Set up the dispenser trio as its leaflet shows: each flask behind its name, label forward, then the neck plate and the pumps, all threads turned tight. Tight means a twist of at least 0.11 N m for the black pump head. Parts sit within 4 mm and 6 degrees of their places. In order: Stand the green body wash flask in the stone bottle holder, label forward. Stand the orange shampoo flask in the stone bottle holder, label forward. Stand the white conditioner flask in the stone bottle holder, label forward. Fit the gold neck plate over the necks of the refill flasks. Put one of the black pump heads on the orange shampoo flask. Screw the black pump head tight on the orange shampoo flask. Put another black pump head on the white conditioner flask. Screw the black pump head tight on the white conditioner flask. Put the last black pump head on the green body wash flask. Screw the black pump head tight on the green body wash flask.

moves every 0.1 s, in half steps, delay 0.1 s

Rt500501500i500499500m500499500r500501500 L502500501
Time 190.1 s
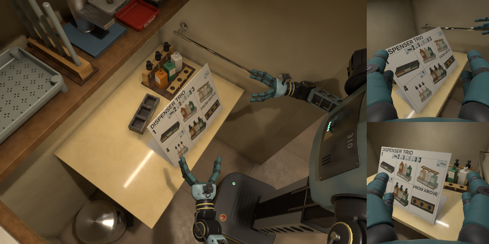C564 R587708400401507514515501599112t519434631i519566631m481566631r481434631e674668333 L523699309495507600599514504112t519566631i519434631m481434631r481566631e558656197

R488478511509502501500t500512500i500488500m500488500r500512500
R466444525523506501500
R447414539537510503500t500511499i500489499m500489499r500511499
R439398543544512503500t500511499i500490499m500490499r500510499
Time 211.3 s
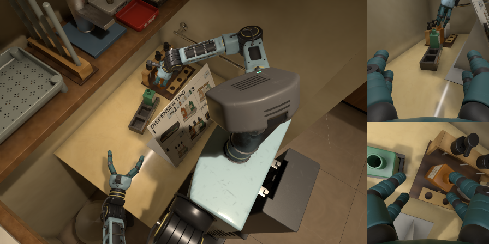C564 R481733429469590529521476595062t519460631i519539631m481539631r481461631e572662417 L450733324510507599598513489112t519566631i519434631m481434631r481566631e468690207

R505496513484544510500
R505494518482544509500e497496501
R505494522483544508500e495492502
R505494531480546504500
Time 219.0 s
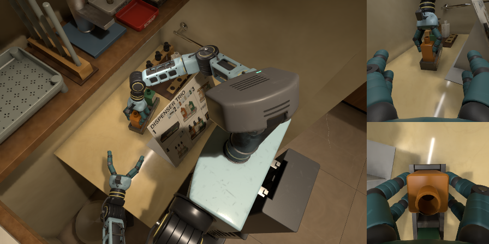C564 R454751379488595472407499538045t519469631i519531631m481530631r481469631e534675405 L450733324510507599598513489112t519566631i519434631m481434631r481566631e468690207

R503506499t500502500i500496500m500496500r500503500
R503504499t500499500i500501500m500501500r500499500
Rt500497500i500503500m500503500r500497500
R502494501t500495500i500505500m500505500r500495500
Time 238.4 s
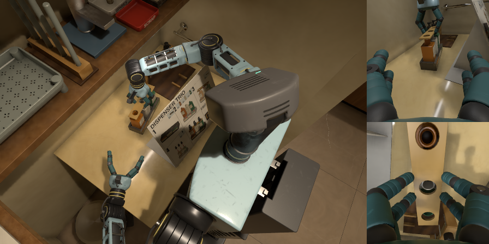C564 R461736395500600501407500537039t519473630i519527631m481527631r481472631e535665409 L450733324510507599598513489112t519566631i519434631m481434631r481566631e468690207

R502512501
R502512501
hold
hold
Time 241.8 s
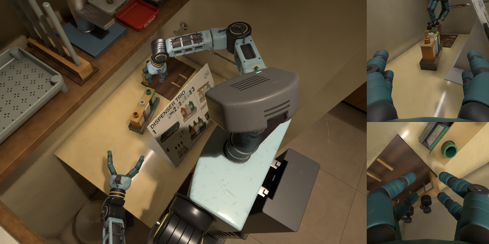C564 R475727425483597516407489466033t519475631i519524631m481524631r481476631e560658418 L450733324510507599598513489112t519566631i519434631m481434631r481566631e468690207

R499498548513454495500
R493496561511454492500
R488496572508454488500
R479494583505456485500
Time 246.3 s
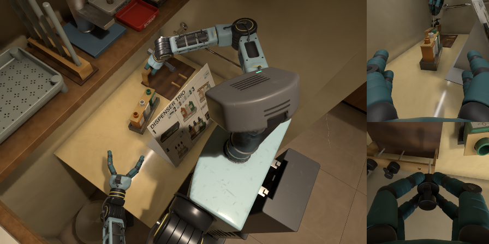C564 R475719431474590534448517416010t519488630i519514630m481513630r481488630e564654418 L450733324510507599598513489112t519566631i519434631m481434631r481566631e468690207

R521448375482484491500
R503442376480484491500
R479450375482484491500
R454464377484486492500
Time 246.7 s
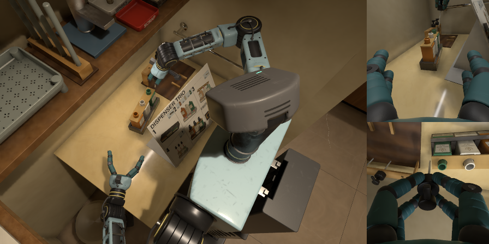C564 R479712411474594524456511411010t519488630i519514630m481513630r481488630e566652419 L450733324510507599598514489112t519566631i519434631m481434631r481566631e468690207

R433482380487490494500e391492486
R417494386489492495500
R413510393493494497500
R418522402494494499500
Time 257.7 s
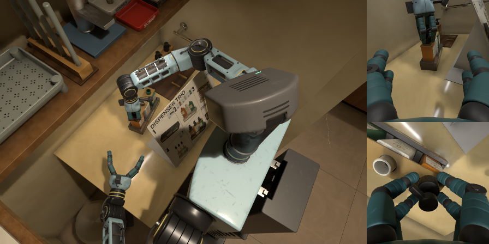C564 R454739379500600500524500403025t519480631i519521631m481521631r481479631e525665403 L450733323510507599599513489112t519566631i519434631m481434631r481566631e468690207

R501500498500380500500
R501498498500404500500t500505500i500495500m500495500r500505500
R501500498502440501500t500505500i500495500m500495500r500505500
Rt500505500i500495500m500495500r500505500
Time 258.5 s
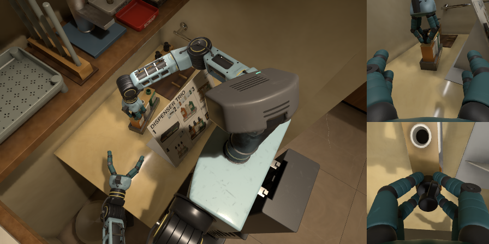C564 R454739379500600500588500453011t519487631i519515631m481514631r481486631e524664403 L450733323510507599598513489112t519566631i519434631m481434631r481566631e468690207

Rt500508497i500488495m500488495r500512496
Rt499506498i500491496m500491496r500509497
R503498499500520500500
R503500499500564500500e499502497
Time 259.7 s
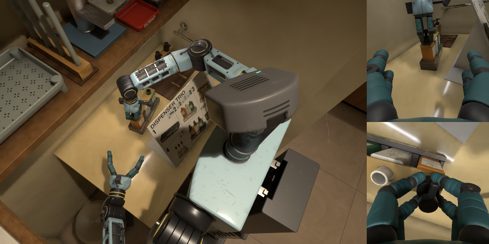C564 R454739379500600500479500402007t519489630i519512630m481512630r481489630e525666403 L450733324510507599598513489112t519566631i519434631m481434631r481566631e468690207

R500498500499648502500e501508498
R500498500499648502500
R503500499499648502500
R503500499500648500500e499506497
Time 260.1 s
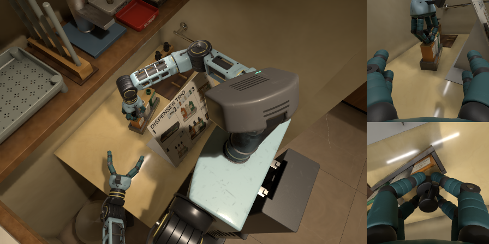C564 R454739379500600500414500450006t519489630i519512630m481512630r481489630e525667402 L450733324510507599598513489112t519566631i519434631m481434631r481566631e468690207

R503500499498648499500
R502500501500646500500
R502500501499646502500
R502500501499646502500
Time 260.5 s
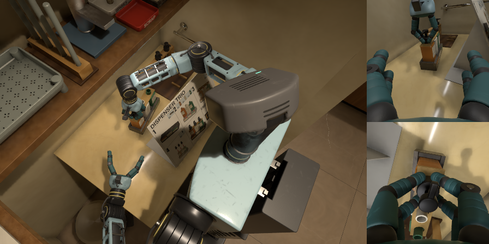C564 R454740379500600500405500530006t519489630i519512630m481511630r481489630e525668402 L450733324510507599598513489112t519566631i519434631m481434631r481566631e468690207

R502498501499648502500e503508499
R502500501499648502500
R502500501500648500500
R503500499500648500500
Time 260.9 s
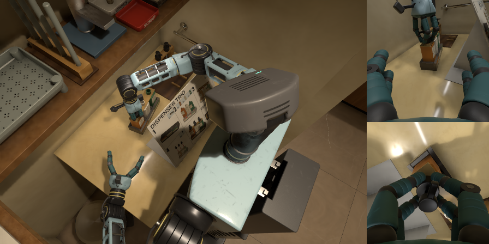C564 R454740379500600500458500591006t519489630i519512630m481511630r481489630e526670402 L450733324510507599598513489112t519566631i519434631m481434631r481566631e468690207

R503498499500648500500
R503500499500646500500e502510496
R502498501501630503500t499505498i500492497m500492497r500507497
R503498499501598503500t500501500i500499500m500499500r500501500
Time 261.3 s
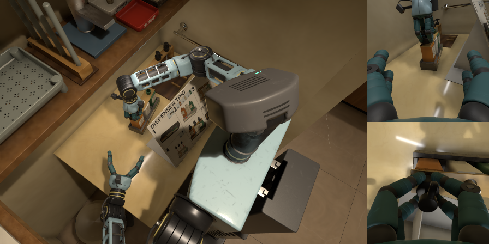C564 R454740379500600500539500592006t519489630i519512630m481511630r481489630e526673401 L450733324510507599598513489112t519566631i519434631m481434631r481566631e468690207

R503498499502560501500t500498500i500502500m500502500r500498500
R504496500500524500500t500496500i500504500m500504500r500496500
R504496500500482500500t500500499i500500499m500500499r500499499
R504496502500436500500t500498500i500502500m500502500r500498500
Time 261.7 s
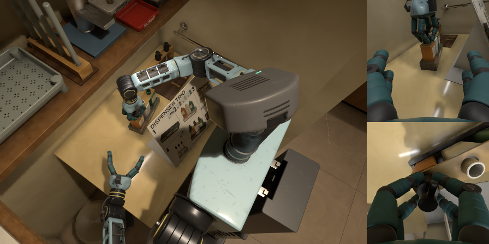C564 R454740379500600500575500567012t519487630i519515631m481514631r481486630e527674401 L450733324510507599598513489112t519566631i519434631m481434631r481566631e468690207

R502496501500398500500t500495500i500505500m500506500r500495500
R502498501500376500500t499493501i500507500m500507500r500493501e495486502
R502498501500368500500t499494501i500505500m500506500r500495501
R502500501500366500500t499497501i500502501m500502501r500498501
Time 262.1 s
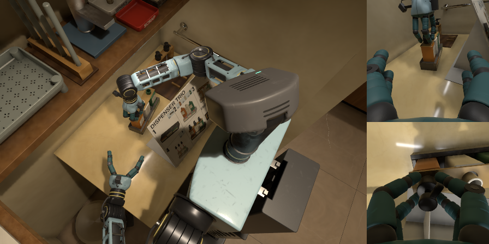C564 R454739379500600500538500593021t519482630i519519631m481519631r481482630e527673402 L450733324510507599598513489112t519566631i519434631m481434631r481566631e468690207

R502498501500364500500
R502500501500364500500i500499500m500499500e493484501
R503498499500364500500t500501500i500499500
R503498499500366500500
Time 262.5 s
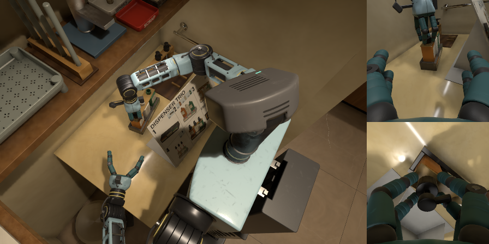C564 R454739379500600500463500593026t518479631i519521631m481521631r481479631e526671402 L450733324510507599598513489112t519566631i519434631m481434631r481566631e468690207

R504498500500366500500
R504500502500366500500
R502500501500366500500
R502500501500366500500e494488499
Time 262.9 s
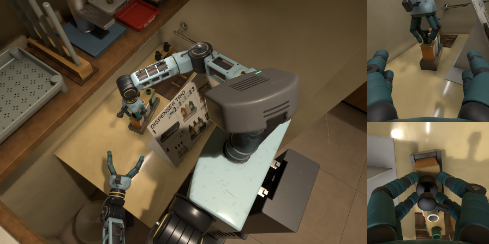C564 R454739379500600500409500542025t518480631i519520631m481520631r481479631e526669402 L450733323510507599598513489112t519566631i519434631m481434631r481566631e468690207

R503498499500374500500t500505500i500495500m500495500r500505500
R503498499500392500500
R504498497500420500500t500505500i500495500r500506500
R503498499500452500500t500505500i500495500m500495500r500506500
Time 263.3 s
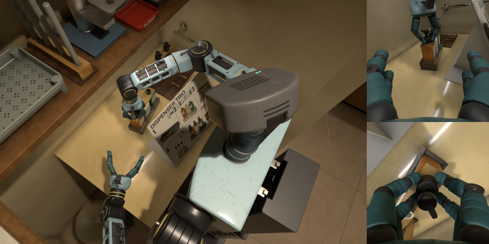C564 R454739379500600500404500472018t518483631i519517631m481517631r481483631e525667403 L450733323510507599598513489112t519566631i519434631m481434631r481566631e468690207

Rt501500500i500495500m500501500r500506500
Rt500499500i500495500m500501500r500500499
Rt500503499i500497499m500496499r500504498
Rt500509497i500492496m500489496r500511495
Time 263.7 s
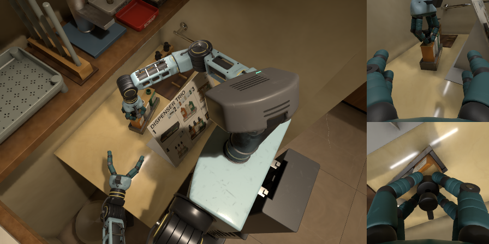C564 R454739379500600500412500452012t519485631i519513632m481516631r481486632e525667403 L450733324510507599598513489112t519566631i519434631m481434631r481566631e468690207

R503500499500506500500t500510496i500490495m500487495r500514495
R503500499500540500500t500508497i500489495
R503500499500582500500
R503500499500616500500m500488496r500512495e499506497
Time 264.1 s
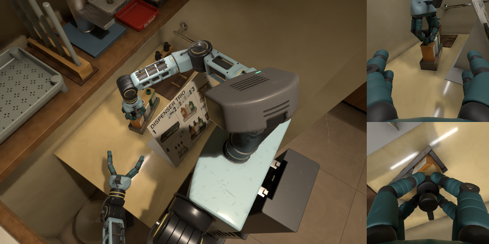C564 R454739379500600500410500457006t519489630i519512630m481514630r481488631e525667403 L450733324510507599598513489112t519566631i519434631m481434631r481566631e468690207

R503500499500630500500t499507497i500488495m500487495r500513494
R503500499500634500500t499508497i500486494m500485494r500515494
R503500499500636500500r500516493
R501498498499638502500e501508498
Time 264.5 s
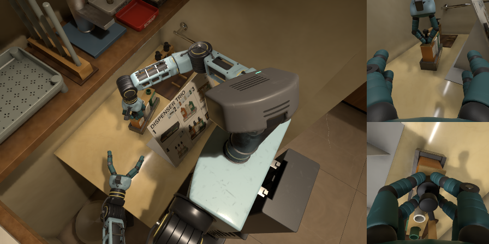C564 R454740379500600500403500523005t519490630i519511630m481513630r481488631e525669402 L450733324510507599598513489112t519566631i519434631m481434631r481566631e468690207

R501498498499638502500r500515493
R500498500499638502500
R502500501500638500500
R502500501500638500500e502510496
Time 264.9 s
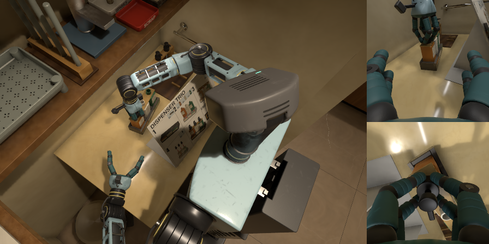C564 R454740379500600500447500585005t519490630i519511630m481513630r481488630e526670402 L450733324510507599598513489112t519566631i519434631m481434631r481566631e468690207

R503500499500638500500
R503500499499636502500
R503500499500632500500
R502498501502598501500
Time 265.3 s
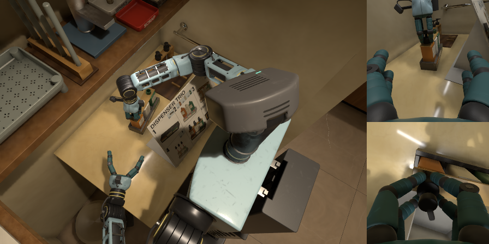C564 R454740379500600500522500598005t519490630i519511630m481513630r481489630e526672401 L450733323510507599598513489112t519566631i519434631m481434631r481566631e468690207

R502498501500558500500
hold
hold
hold
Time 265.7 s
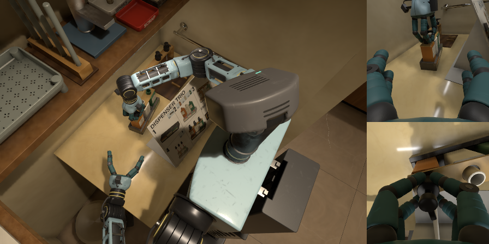C564 R454740379500600500560500580005t519490630i519511630m481513630r481489630e527674401 L450733323510507599598513489112t519566631i519434631m481434631r481566631e468690207

hold
Rt500505498i500493497m500492497r500508497
Rt500501500i500499500m500499500r500501500
Rt500498500i500502500m500502500r500498500
Rt500496500i500504500m500504500r500496500
Rt500492500i500508500m500507500r500492500
Rt500491500i500510500m500508500r500490500
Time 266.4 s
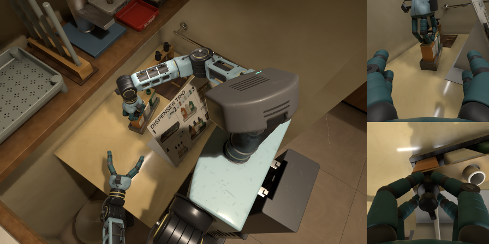C564 R454740379500600500561500579011t519486630i519513630m481516631r481487630e527674401 L450733323510507599598513489112t519566631i519434631m481434631r481566631e468690207

Ri500510500m500508500r500491500
R503500499t500498500i500504500m500502500r500496500
R503500499500486500500t500498500i500502500m500501500r500497500e497492501
R503500499500456500500r500499500
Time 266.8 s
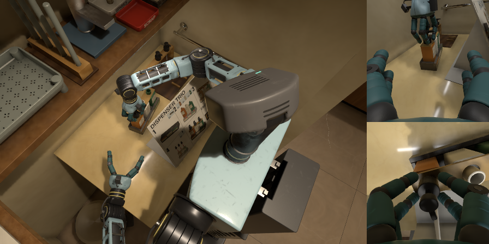C564 R454740379500600500561500579027t519479630i519522631m481523631r481478631e527674401 L450733323510507599598513489112t519566631i519434631m481434631r481566631e468690207

R504480500502442501500
R504444500500454500500
R508418506501472503500
R516416518505476504500
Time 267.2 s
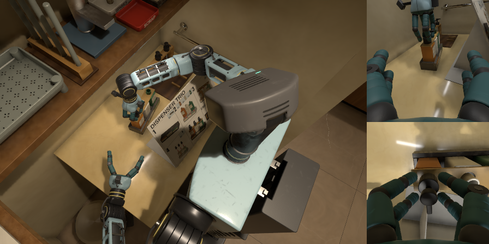C564 R454735379500600500538500592029t519477630i519523631m481523631r481477631e527672402 L450733324510507599598513489112t519566631i519434631m481434631r481566631e468690207

R530434540507470508500t500498500i500502500m500502500r500498500
R543456564512462512500e560468546
R553472589513458515500
R556482606516456517500
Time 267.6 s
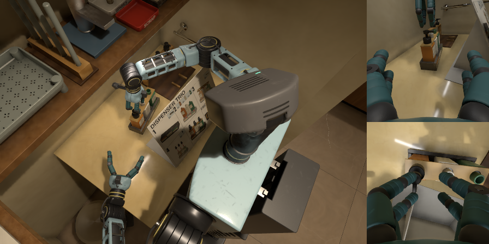C564 R458725386494600504522497598032t519476630i519524631m481525631r481476631e532667408 L450733323510507599598513489112t519566631i519434631m481434631r481566631e468690207

R555492619518454513500
R547500626520454509500
R539508633520452505500
R530512638520452500500
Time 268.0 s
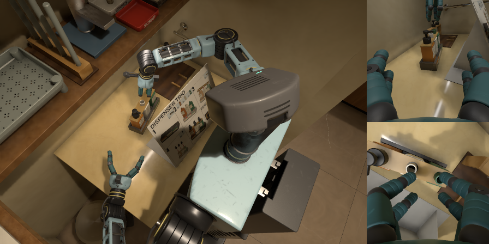C564 R466724405484598511497488599033t519475630i519525631m481525631r481475631e548663415 L450733324510507599598514489112t519566631i519434631m481434631r481566631e468690207

R527516641521452499500e540488510
R526516643520452496500
R528514643520452496500
R530510642519452493500
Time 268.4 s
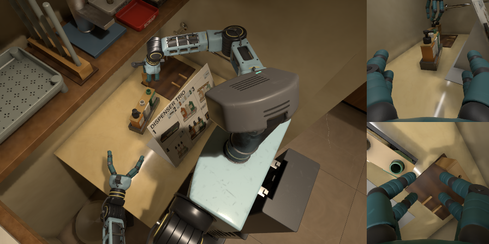C564 R470726428481597517470478593033t519475630i519525631m481525631r481475631e556662417 L450733324510507599598513489112t519566631i519434631m481434631r481566631e468690207

R534506640518452491500
R538498635514452489500
R538496631512452488500
R533500626512452488500
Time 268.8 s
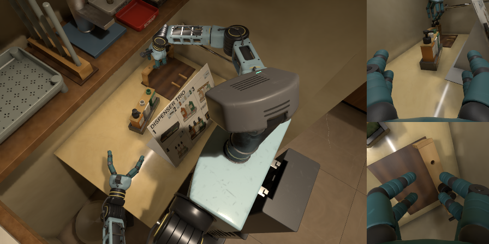C564 R476727451481596520445473579033t519475630i519525631m481525631r481475631e558661417 L450733324510507599598513489112t519566631i519434631m481434631r481566631e468690207

R523504606511460492500
R513504566507474494500
hold
hold
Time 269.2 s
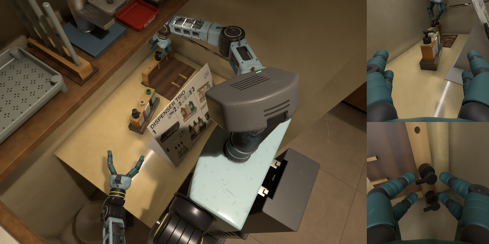C564 R479728468482596520428473564033t519475630i519525631m481525631r481475631e554662417 L450733324510507599598513489112t519566631i519434631m481434631r481566631e468690207

R501498498
hold
R501502498t500501500i500499500m500498500r500502500
R496516500t500502500i500496499m500495499r500504499
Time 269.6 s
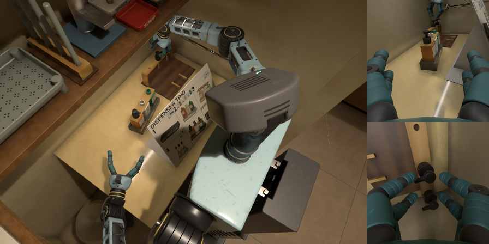C564 R479728468482596521428473564033t519475630i519525631m481525631r481475631e554662416 L450733324510507599598514489112t519566631i519434631m481434631r481566631e468690207

R493536501i500498500m500497500r500503500
R488548501i500497500m500497500r500503500e466516488
R488552501t500501501i500499501m500500501r500501501e464516487
R488546501t500503499i500496499m500496499r500504499
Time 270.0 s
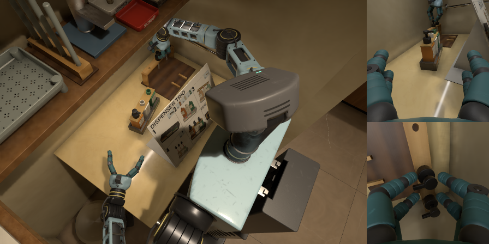C564 R478734469482596520428473564028t519477630i519522630m481521631r481479630e551664415 L450733324510507599598513489112t519566631i519434631m481434631r481566631e468690207

R493540501t500502500i500498500m500497500r500502500
R497530501t500504500i500496500m500496500r500504500
R500520500i500497501m500497501r500503501
R501512498t500504501i500497501m500496501r500503501
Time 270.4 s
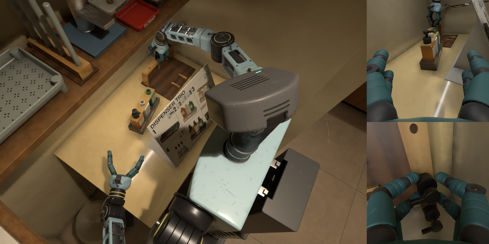C564 R476740469482596520428473564021t519481631i519519630m481518631r481482631e546666414 L450733324510507599598513489112t519566631i519434631m481434631r481566631e468690207

R501508498t500504500i500496500m500496500r500504500
R502506496t499505500i500495500m500495500r500505500
Rt499503500i500495500m500499500r500505500
Rt500501499i500498499m500497499r500502499
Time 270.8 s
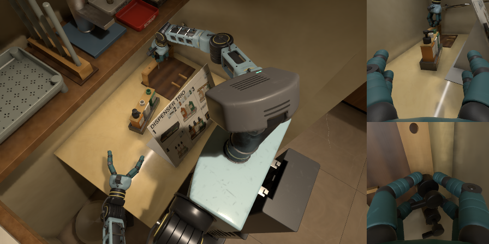C564 R476742469482596521428473564013t519485631i519515631m481515632r481485631e545667413 L450733324510507599598514489112t519566631i519434631m481434631r481566631e468690207

Rt500505498i500492497m500490496r500508497
Rt500509496i500486494m500483493r500513494
Rt500510496i500484493m500482492r500515493
R504492497507500503500m500484493
R505476494520500509500i500487494
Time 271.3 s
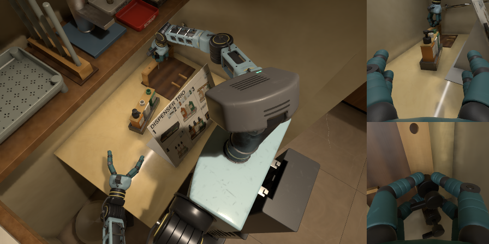C564 R476742469482596521428473564008t519488630i519512630m481513631r481487630e545667413 L450733324510507599598513489112t519566631i519434631m481434631r481566631e468690207

R509458486531500514500
R514444476538500518500
R515434467532500517500
R514426467523498513500
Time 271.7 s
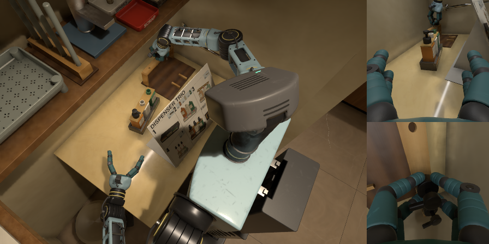C564 R477737468477591534430460559006t519488629i519511630m481512630r481487630e556664416 L450733324510507599598513489112t519566631i519434631m481434631r481566631e468690207

R512420470
R510416474
R508420468
R504432449
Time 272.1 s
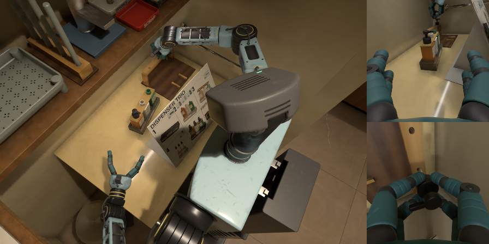C564 R479725463471586543432450554006t519489629i519511630m481512630r481487630e567660418 L450733324510507599598513489112t519566631i519434631m481434631r481566631e468690207

R497452421
R488474390499500497500e502490501
R480488369497498496500e484494501
R479488357
